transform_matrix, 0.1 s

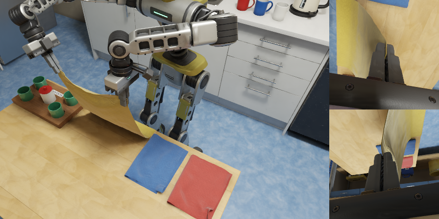R 556 -123 1114, -3 50 -86, -99 -15 -6, 2. L 509 179 1104, 6 1 -100, 99 16 7, 2. Base. Camera 886 656 1691, -54 -44 -72, -64 77 1
right matrix: 0.164 -0.986 -0.026 0.556 -0.851 -0.155 0.502 -0.123 -0.499 -0.060 -0.865 1.114; gripper: 0.002
left matrix: -0.158 0.985 0.065 0.509 0.987 0.158 0.008 0.179 -0.003 0.065 -0.998 1.104; gripper: 0.002
base: 0.000 0.000 0.000

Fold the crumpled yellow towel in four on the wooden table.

right matrix: 0.148 -0.988 -0.054 0.529 -0.853 -0.155 0.499 -0.129 -0.501 -0.028 -0.865 1.136; gripper: 0.000
left matrix: -0.158 0.987 0.034 0.483 0.987 0.158 0.005 0.174 -0.001 0.034 -0.999 1.126; gripper: 0.000
